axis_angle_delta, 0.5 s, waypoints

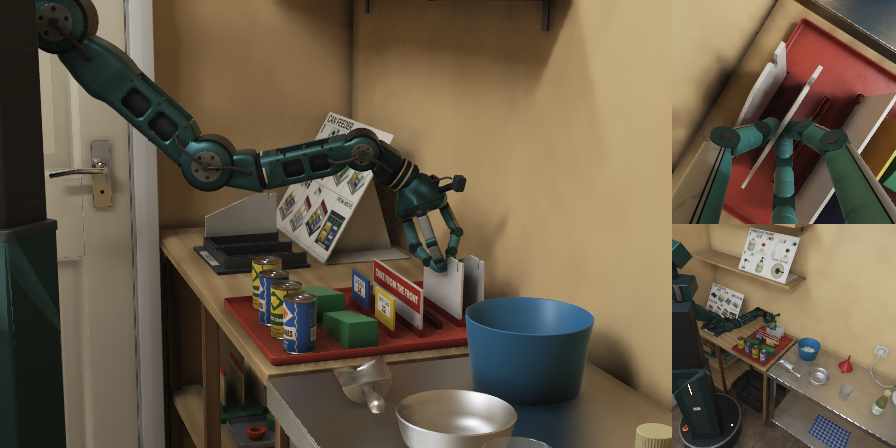R 391 -570 98, -3 -41 -91, -79 56 -23, 2, tips 0 -13 154, 6 4 153, -6 4 152. Base. Camera -1314 -1400 587, 83 51 -22, 52 -85 1

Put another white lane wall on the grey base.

position: 1.1 2.1 4.3; rotation: 0.13 0.37 0.92 3.9; gripper: 0.0; thumb: 0.0 1.6 -0.9; index: -1.7 -1.0 -1.2; middle: 1.5 -0.8 -1.1
base: 0.0 0.0 0.0
